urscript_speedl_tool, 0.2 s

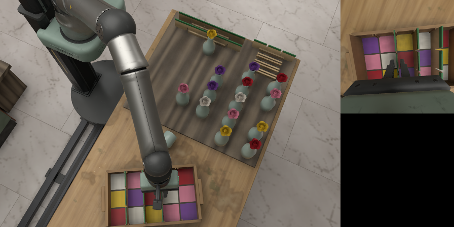R -31 1033 93, 2 96 -28, -100 0 -7, 16. Base. Camera 1946, 0 94 33, 100 0 0

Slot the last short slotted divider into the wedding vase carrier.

speedl(in_tool([0.020, -0.015, -0.119, 0.01, 0.01, -0.04]), a=5)
rq_move(218)
set_base([0.000, 0.000, 0.00])
